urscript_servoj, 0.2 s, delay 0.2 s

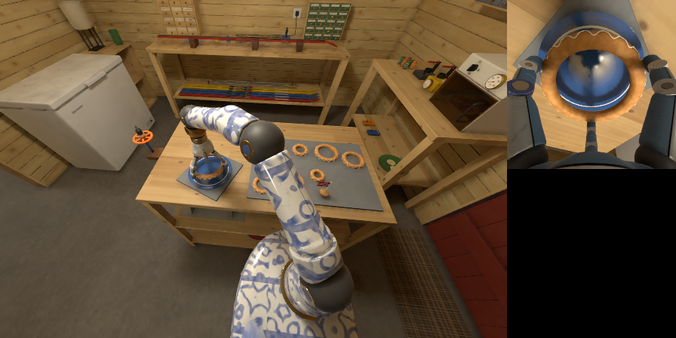R joints -35 48 18 66 -14 68 -37, 472 410 933, -1 0 -100, 0 100 0, 142, tips 0 -82 146, 74 42 144, -75 43 144. Torso joints 512. Base. Head 6 53. Camera 14 159 1528, 60 6 -80, 10 -100 0
servoj([-0.6077, 0.8352, 0.3222, 1.1557, -0.2521, 1.1941, -0.6439])
rq_move(0)
set_thumb([0.000, -0.082, 0.146])
set_index([0.074, 0.042, 0.144])
set_middle([-0.075, 0.043, 0.144])
set_torso([0.512])
set_base([0.000, 0.000, 0.0000])
set_head([0.0975, 0.9213])

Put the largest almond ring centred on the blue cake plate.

servoj([-0.6027, 0.8361, 0.3223, 1.1675, -0.2521, 1.1778, -0.6461])
rq_move(6)
set_thumb([0.000, -0.079, 0.147])
set_index([0.070, 0.041, 0.145])
set_middle([-0.071, 0.041, 0.146])
set_head([0.0961, 0.9211])
